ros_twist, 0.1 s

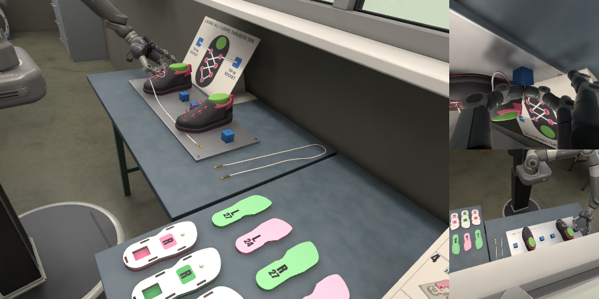R 669 195 53, 43 -60 -68, 84 53 6, 0, tips 0 -13 157, 30 94 176, 0 9 160, -30 94 177. Base. Camera 50 -923 532, 56 59 -58, 76 -64 9

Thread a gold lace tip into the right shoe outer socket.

twist: {linear: {x: -0.005, y: 0.005, z: 0.019}, angular: {x: 0.00, y: 0.00, z: 0.00}}
gripper: {position: 0.012}
thumb: {thumb_x: 0.000, thumb_y: -0.042, thumb_z: 0.007}
index: {index_x: 0.000, index_y: 0.059, index_z: -0.029}
middle: {middle_x: 0.000, middle_y: 0.047, middle_z: -0.002}
ring: {ring_x: 0.000, ring_y: 0.057, ring_z: -0.027}
cmd_vel: {linear: {x: 0.000, y: 0.000}, angular: {z: 0.00}}
